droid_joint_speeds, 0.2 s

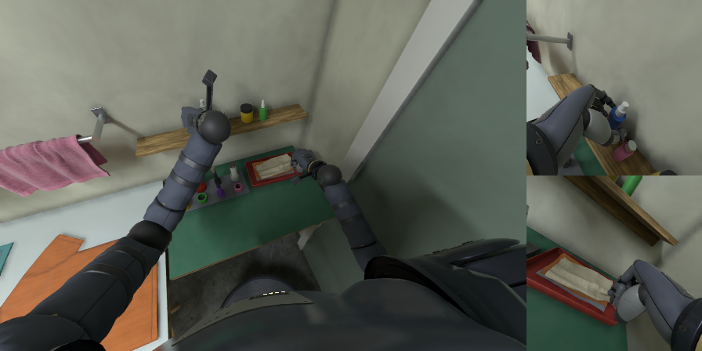R joints 0 18 -2 109 18 -46 5, 560 -250 76, 40 10 -91, 91 6 41, 0, tips 21 44 80, 18 48 124, 6 44 74, -10 40 66, -23 39 59. L joints 44 1 -41 98 -27 -95 121, 662 53 305, 80 -29 -53, -34 -94 0, 30, tips 15 -16 125, 15 -78 125, 6 -44 74, -10 -41 66, -21 -40 59. Torso joints 730. Base. Camera 122 -17 652, 58 -14 -81, -23 -97 0

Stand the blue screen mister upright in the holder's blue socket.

[0.00, 0.00, 0.00, 0.00, 0.00, 0.00, 0.00, 1.00, 0.000, 0.000, 0.000, 0.000, 0.000, 0.000, 0.000, 0.000, 0.000, 0.000, 0.000, 0.000, 0.000, 0.000, 0.000, 0.00, 0.00, 0.00, -0.01, 0.00, 0.00, 0.00, 0.70, 0.000, -0.014, 0.001, 0.000, 0.013, 0.000, 0.000, 0.000, 0.000, 0.000, 0.000, 0.000, 0.000, 0.000, 0.000, 0.000, 0.000, 0.000, 0.00]
